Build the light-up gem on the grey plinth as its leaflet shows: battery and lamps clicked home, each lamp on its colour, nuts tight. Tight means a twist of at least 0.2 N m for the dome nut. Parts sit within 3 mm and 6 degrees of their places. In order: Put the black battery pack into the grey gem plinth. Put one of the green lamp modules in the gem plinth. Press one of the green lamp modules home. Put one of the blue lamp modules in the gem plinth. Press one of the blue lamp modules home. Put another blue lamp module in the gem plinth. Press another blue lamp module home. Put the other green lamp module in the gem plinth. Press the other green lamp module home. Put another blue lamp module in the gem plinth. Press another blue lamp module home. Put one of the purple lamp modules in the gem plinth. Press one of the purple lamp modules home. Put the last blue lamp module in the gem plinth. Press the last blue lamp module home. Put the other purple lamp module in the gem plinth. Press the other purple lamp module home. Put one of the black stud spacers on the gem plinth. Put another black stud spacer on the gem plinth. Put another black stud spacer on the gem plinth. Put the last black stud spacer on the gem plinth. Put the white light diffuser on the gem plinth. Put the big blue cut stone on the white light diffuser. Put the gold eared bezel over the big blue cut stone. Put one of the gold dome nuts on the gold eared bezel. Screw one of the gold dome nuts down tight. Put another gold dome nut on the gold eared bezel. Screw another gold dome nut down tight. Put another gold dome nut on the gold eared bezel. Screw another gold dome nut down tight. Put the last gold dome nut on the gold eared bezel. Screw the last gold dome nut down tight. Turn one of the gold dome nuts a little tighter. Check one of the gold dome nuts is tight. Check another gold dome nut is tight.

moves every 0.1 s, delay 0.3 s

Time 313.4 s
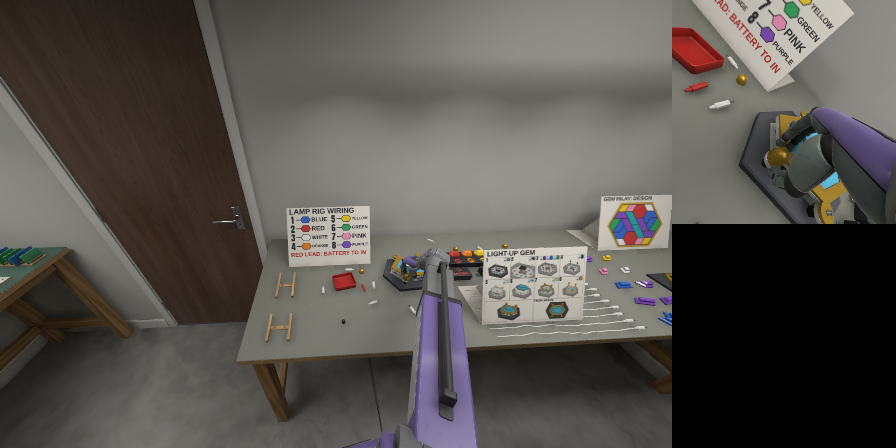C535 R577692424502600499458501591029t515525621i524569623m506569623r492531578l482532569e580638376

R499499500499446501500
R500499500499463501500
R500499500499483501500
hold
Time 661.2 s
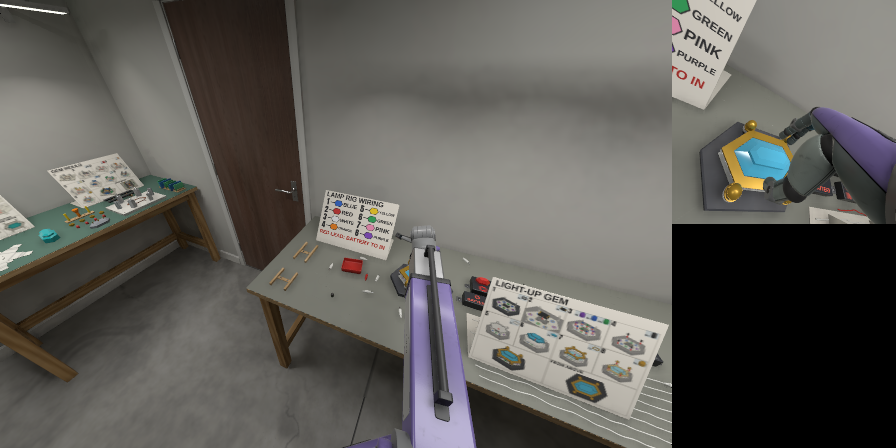C535 R584665422500600500562500578060t515510622i524585623m506585623r492531578l481532570e564616374

R483493490500480501500
R485494491500482501500
R489495492500486501500
R493496494500491501500
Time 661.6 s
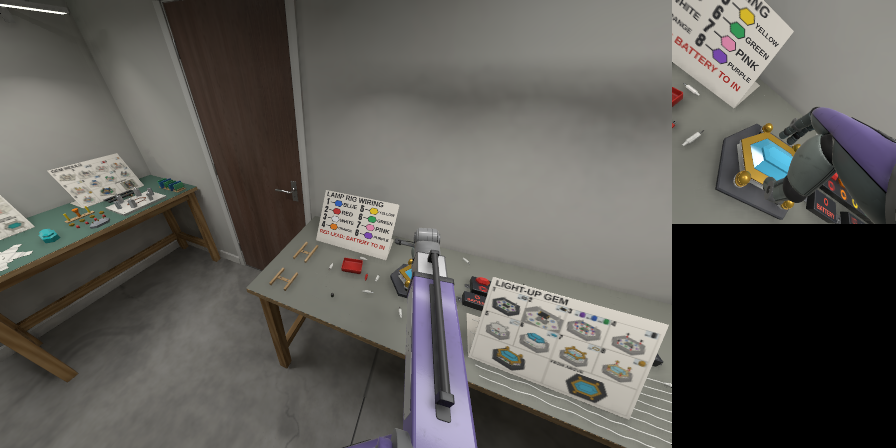C535 R578662418501600500538500592060t515510622i524585623m506585623r492531578l481532570e564614367

hold
R499499499500498500500
R500499500
hold
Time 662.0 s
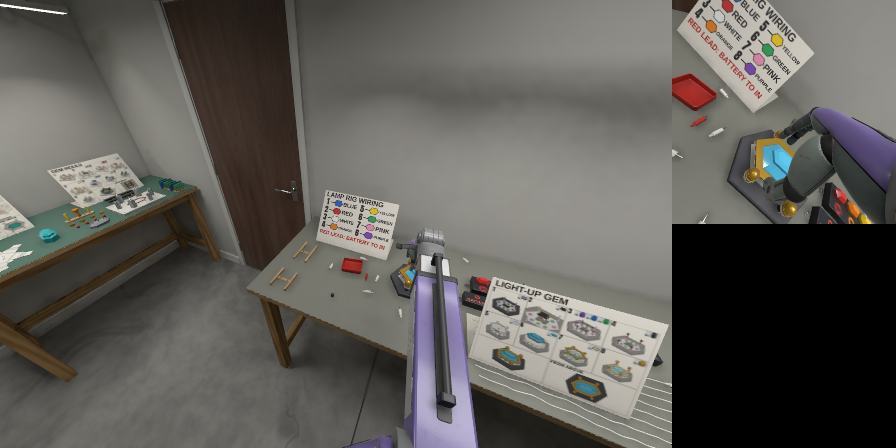C535 R573660415500600500519500598060t515510622i524585623m506585623r492531578l481532570e564613363

hold
hold
hold
hold
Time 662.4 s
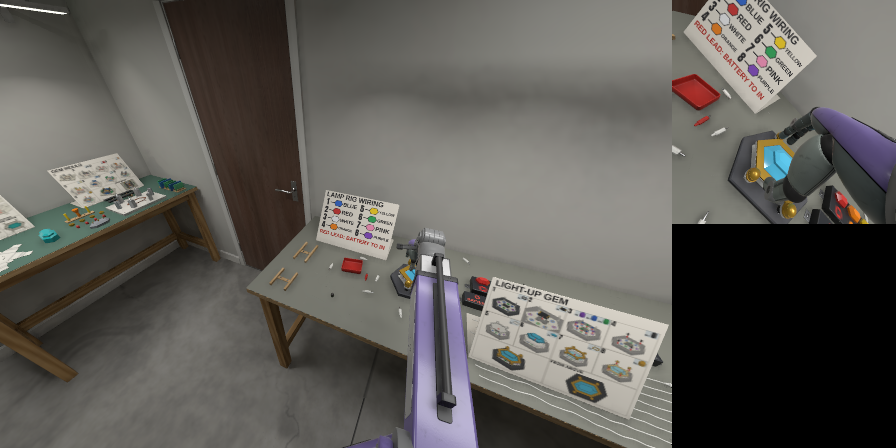C535 R572660415500600500518500598060t515510622i524585623m506585623r492531578l481532570e564612363

hold
hold
hold
hold
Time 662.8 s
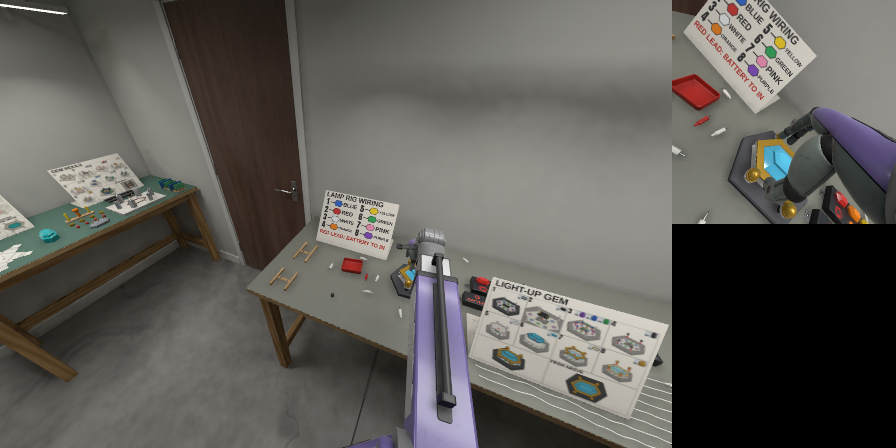C535 R572660415500600500518500598060t515510622i524585623m506585623r492531578l481532570e564612363

hold
hold
hold
hold
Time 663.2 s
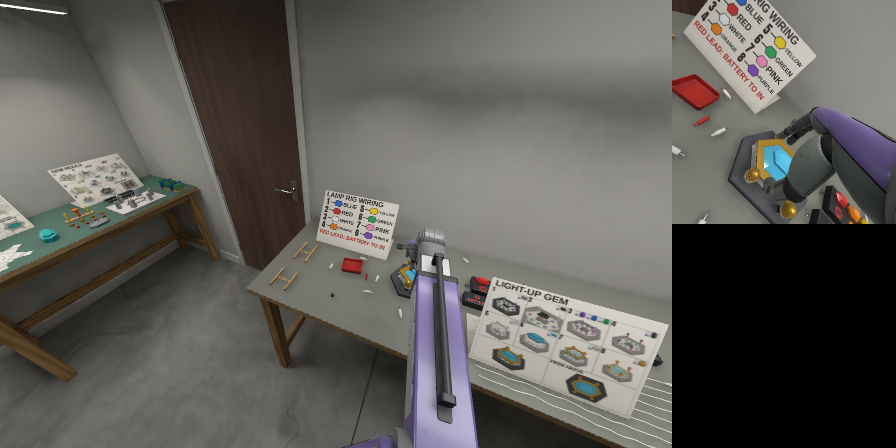C535 R572660415500600500518500598060t515510622i524585623m506585623r492531578l481532570e564612363

done
